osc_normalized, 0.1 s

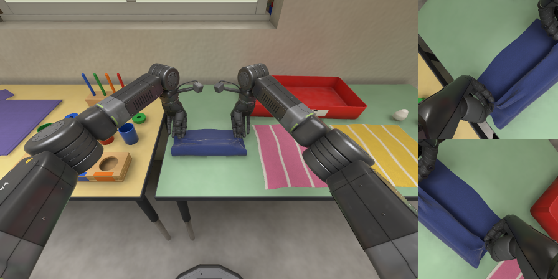R 590 -108 43, -60 -4 -80, 79 14 -60, 0, tips 13 50 120, 18 61 126, 4 55 124, -12 52 121, -28 54 110. L 589 112 43, -61 3 -80, -79 14 60, 0, tips 16 -44 122, 22 -57 126, 4 -55 124, -12 -51 121, -28 -53 109. Base. Head 0 40. Camera 143 0 512, 68 0 -74, 0 -100 0

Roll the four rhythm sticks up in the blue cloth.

[0.003, 0.001, -0.018, -0.005, 0.027, 0.000, 1.00, 0.000, 0.000, 0.000, 0.000, 0.000, 0.000, 0.000, 0.000, 0.000, 0.000, 0.000, 0.000, 0.000, 0.000, 0.000, 0.003, -0.001, -0.019, 0.001, 0.026, 0.000, 1.00, 0.000, 0.000, 0.000, 0.000, 0.000, 0.000, 0.000, 0.000, 0.000, 0.000, 0.000, 0.000, 0.000, 0.000, 0.000, 0.000, 0.000, 0.000, 0.000, 0.000]
